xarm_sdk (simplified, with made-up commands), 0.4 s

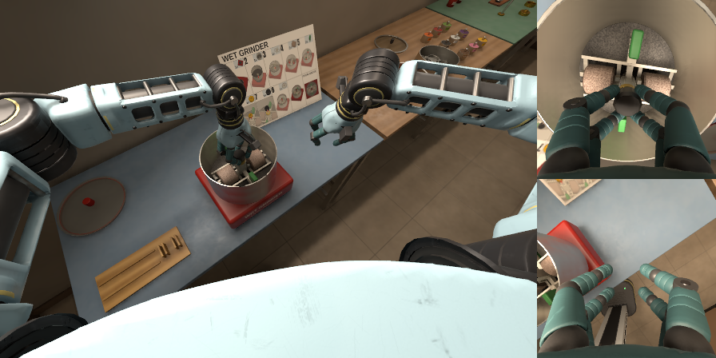R 449 -238 255, 30 0 -95, -16 -99 -5, 34, tips 18 -25 131, 19 25 131, -19 25 131, -19 -25 131. L 478 6 194, 0 0 -100, -56 83 0, 18, tips 19 18 130, 19 -16 131, -19 -8 131, -19 12 129. Base. Camera 120 -14 677, 47 -9 -88, -19 -98 0
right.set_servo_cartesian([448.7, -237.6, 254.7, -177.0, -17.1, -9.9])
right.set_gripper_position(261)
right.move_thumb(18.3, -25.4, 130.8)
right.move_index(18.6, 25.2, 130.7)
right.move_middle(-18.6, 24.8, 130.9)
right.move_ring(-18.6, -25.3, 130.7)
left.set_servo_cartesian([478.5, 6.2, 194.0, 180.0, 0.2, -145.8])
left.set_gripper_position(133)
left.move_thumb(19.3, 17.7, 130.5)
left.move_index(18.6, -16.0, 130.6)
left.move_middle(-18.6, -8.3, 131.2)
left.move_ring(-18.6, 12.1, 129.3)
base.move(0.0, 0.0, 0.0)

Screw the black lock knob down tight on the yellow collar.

right.set_servo_cartesian([448.6, -237.3, 254.8, -177.1, -17.1, -9.9])
right.set_gripper_position(263)
right.move_thumb(18.3, -25.5, 130.8)
right.move_index(18.6, 24.9, 130.6)
right.move_middle(-18.6, 24.9, 130.9)
right.move_ring(-18.6, -25.1, 130.4)
left.set_servo_cartesian([475.3, 6.4, 193.4, 179.9, 0.3, -117.7])
left.set_gripper_position(206)
left.move_thumb(19.4, 23.5, 130.5)
left.move_index(18.6, -22.0, 130.7)
left.move_middle(-18.6, -14.0, 131.5)
left.move_ring(-18.6, 17.5, 129.4)
base.move(0.0, -0.1, 0.0)
